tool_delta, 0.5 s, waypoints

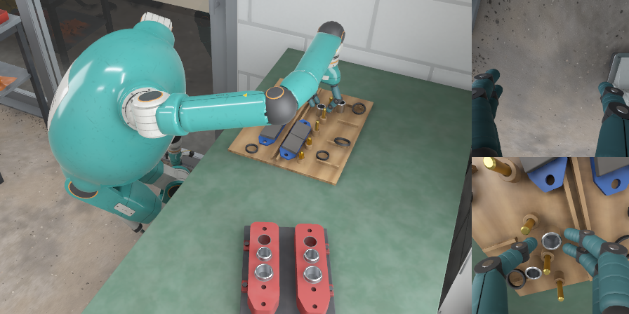R 258 912 1220, 1 100 0, -73 1 68, 34, tips 0 -26 146, 12 26 147, -12 24 147. L -270 1595 1611, 0 100 0, 7 0 -100, 126, tips 0 75 145, 12 -74 147, -12 -74 147. Base. Camera 1812, 0 68 73, 100 0 0

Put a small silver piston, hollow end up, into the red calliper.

R500500506500500500483t500508500i500491500m500491500 L500500500
